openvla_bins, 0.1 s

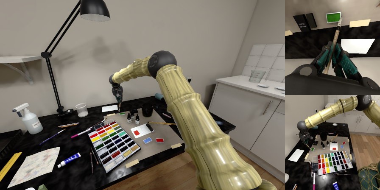R -211 46 957, 2 71 70, -100 -2 5, 10. Base. Camera 561, 0 -91 -42

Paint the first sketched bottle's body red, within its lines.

130 132 133 128 125 126 0 128 128 128
